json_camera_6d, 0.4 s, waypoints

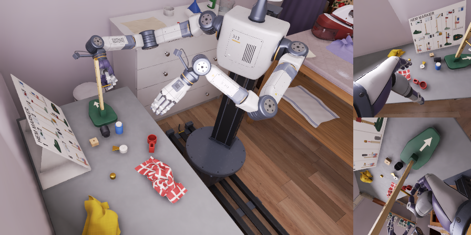R -305 -146 1242, 55 63 -55, -9 70 71, 0, tips 18 35 106, 19 52 108, 6 44 70, -10 40 62, -21 40 56. L -54 -66 1114, -35 48 80, 66 -48 58, 96, tips 15 12 123, 21 -106 124, 4 -106 125, -13 -107 122, -28 -104 102. Base. Camera 991, 10 -70 -70
{"right": {"position": [-0.305, -0.146, 1.242], "rotation": [-0.832, 0.338, -0.439, -0.093, 0.696, 0.712], "gripper": 0.000, "thumb": [0.018, 0.035, 0.106], "index": [0.019, 0.052, 0.108], "middle": [0.006, 0.044, 0.070], "ring": [-0.010, 0.040, 0.062], "little": [-0.021, 0.040, 0.056]}, "left": {"position": [-0.054, -0.066, 1.114], "rotation": [-0.665, -0.731, 0.151, 0.660, -0.482, 0.576], "gripper": 0.096, "thumb": [0.015, 0.012, 0.123], "index": [0.021, -0.106, 0.124], "middle": [0.004, -0.106, 0.125], "ring": [-0.013, -0.107, 0.122], "little": [-0.028, -0.104, 0.102]}, "base": [0.000, 0.000, 0.000]}

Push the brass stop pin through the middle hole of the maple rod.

{"right": {"position": [-0.312, -0.144, 1.239], "rotation": [-0.832, 0.338, -0.439, -0.093, 0.696, 0.712], "gripper": 0.000, "thumb": [0.018, 0.040, 0.104], "index": [0.020, 0.048, 0.106], "middle": [0.006, 0.044, 0.065], "ring": [-0.010, 0.040, 0.060], "little": [-0.021, 0.040, 0.053]}, "left": {"position": [-0.054, -0.066, 1.114], "rotation": [-0.665, -0.731, 0.151, 0.660, -0.482, 0.576], "gripper": 0.096, "thumb": [0.015, 0.012, 0.123], "index": [0.021, -0.106, 0.124], "middle": [0.004, -0.106, 0.125], "ring": [-0.013, -0.107, 0.122], "little": [-0.028, -0.104, 0.102]}, "base": [0.000, 0.000, 0.000]}
